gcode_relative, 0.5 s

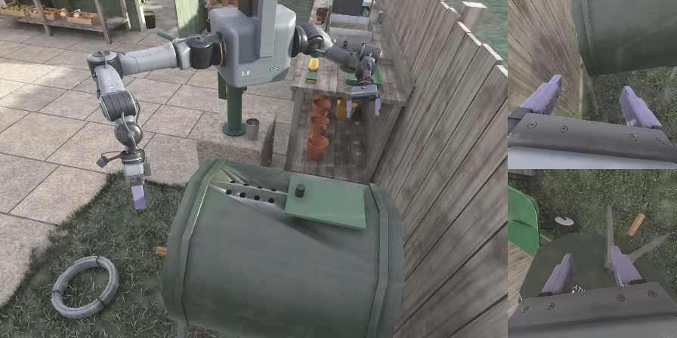R 490 -577 948, 45 -8 -89, -88 9 -46, 59. L 429 290 1028, 72 -45 -52, -66 -68 -32, 94. Base. Camera 1161 -523 1641, -66 32 -68, 40 92 4

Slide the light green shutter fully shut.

T1 G91 G1 X39.5 Y1.3 Z112.3 A-4.0 B-1.7 C14.9 S58.7
